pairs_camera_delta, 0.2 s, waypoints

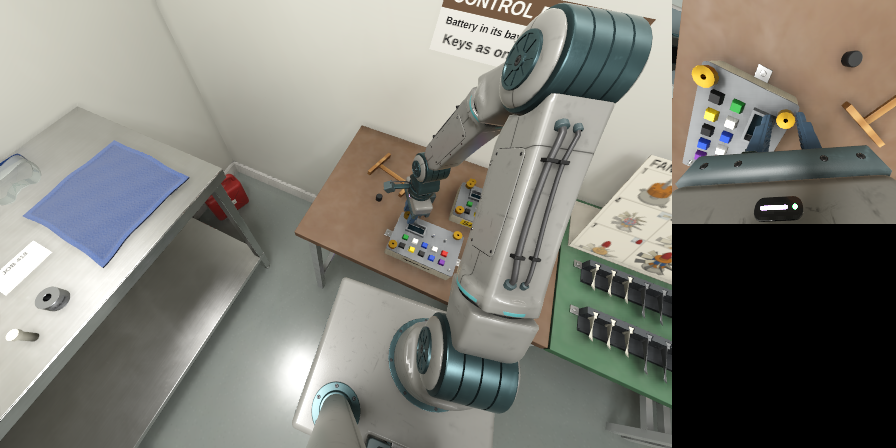R 225 -30 833, 1 47 88, -9 -88 47, 33. Base. Camera 785, 0 -47 -88

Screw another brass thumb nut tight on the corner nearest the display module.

position x=+0 y=+0 z=+0 rotation rx=+0.0 ry=-13.2 rz=-24.7 | base forward=+0 left=+0 turn_left=+0.0
